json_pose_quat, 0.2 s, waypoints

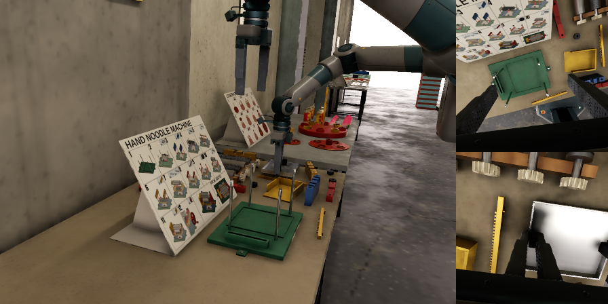R 651 -164 24, 0 0 -100, 14 -99 0, 14. L 606 226 378, 0 0 -100, 0 -100 0, 128. Base. Camera 159 1172 483, 46 -85 -27, -87 -49 5
{"right": {"position": [0.651, -0.164, 0.024], "rotation": [0.002, -0.997, -0.071, 0.000], "gripper": 0.014}, "left": {"position": [0.606, 0.226, 0.378], "rotation": [0.000, 1.000, 0.001, -0.001], "gripper": 0.128}, "base": [0.000, 0.000, 0.000]}

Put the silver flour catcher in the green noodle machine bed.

{"right": {"position": [0.641, -0.170, 0.073], "rotation": [0.001, -0.997, -0.071, -0.001], "gripper": 0.000}, "left": {"position": [0.605, 0.226, 0.378], "rotation": [0.000, 1.000, 0.000, -0.001]}}
